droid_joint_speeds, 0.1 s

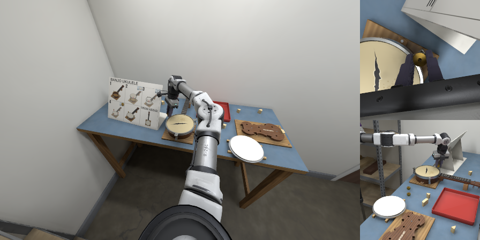R joints 17 97 -99 50 -65 88 90, 884 142 92, -14 22 -97, 85 53 0, 22. Torso joints 659. Base. Camera 254 8 598, 75 7 -66, 9 -100 0

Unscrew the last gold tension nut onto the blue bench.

[-0.11, -0.02, -0.01, -0.20, -0.01, 0.13, -0.30, 0.71, 0.000, 0.000, 0.000, 0.00]
